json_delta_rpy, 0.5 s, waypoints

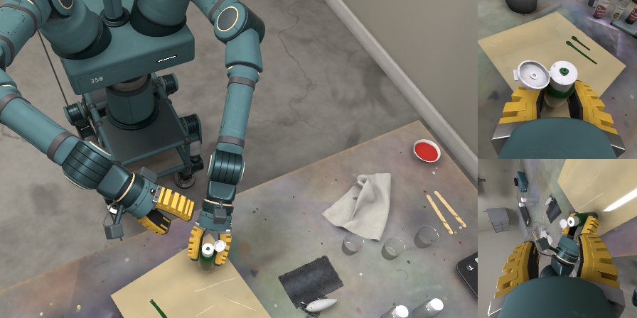R 777 -118 197, 55 59 -59, -25 -56 -79, 55. L 825 -69 55, 66 -51 -55, -61 -79 0, 31. Camera 1162 -246 1061, -45 29 -84, 45 89 8

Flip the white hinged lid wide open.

{"right": {"position": {"x": -29.9, "y": -31.8, "z": 26.4}, "rotation": {"roll": 0.0, "pitch": 0.1, "yaw": 0.1}, "grip": 0.62}, "left": {"position": {"x": 24.3, "y": 0.2, "z": -8.4}, "rotation": {"roll": -0.1, "pitch": -0.2, "yaw": 0.1}, "grip": 0.04}}
